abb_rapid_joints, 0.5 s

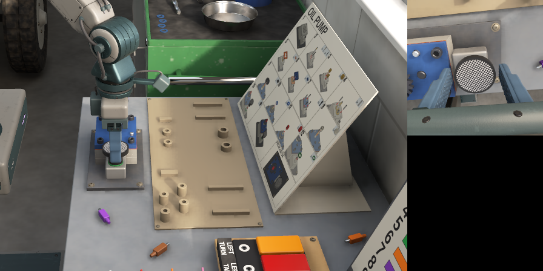R joints 38 14 2 112 -1 54 -35, 410 -254 71, 0 0 -100, -1 -100 0, 60. Torso joints 422. Base. Camera 431 -1311 766, 12 84 -53, 99 -11 5
MoveAbsJ [37.7,13.7,2.2,112.0,-0.9,54.4,-34.5], vmax, fine, tool0;
g_MoveTo 59.9;
Set_torso [421.7];
Set_base [0.0,0.0,0.0];

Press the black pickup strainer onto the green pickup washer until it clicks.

MoveAbsJ [37.7,12.5,2.1,110.0,-0.8,57.8,-34.7], vmax, fine, tool0;
g_MoveTo 86.9;
